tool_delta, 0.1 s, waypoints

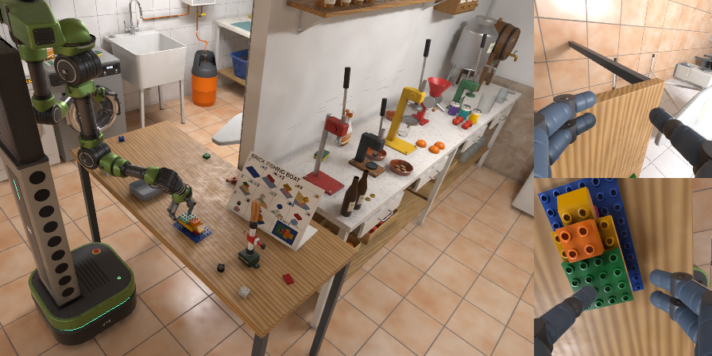R -236 1182 1321, 0 100 0, -76 0 -65, 51, tips 0 -35 146, 12 34 146, -12 34 146. L -781 1118 2153, 54 77 34, 54 -62 56, 51, tips 0 35 145, 12 -34 147, -12 -34 146. Base. Camera 1259, 7 58 81, 99 -12 0

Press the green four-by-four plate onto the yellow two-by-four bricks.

R503513502500501499501t500500500i500500500m500501500 L500500500500500500499t500500500i500500500m500500500 B500500500
